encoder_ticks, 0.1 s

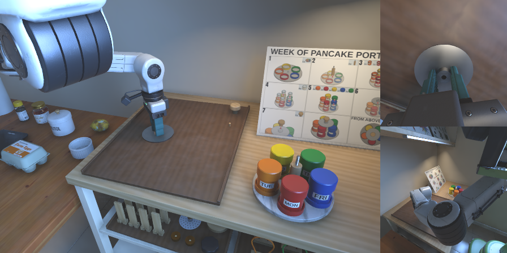R joints -66 77 109 99 -74 -74 8, 740 103 28, 0 0 -100, -70 -71 0, 27. Torso joints 506. Base. Camera 51 -287 531, 79 31 -54, 33 -94 -5
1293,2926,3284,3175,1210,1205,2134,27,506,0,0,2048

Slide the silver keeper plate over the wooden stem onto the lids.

1292,2929,3281,3178,1207,1202,2134,0,506,0,0,2048
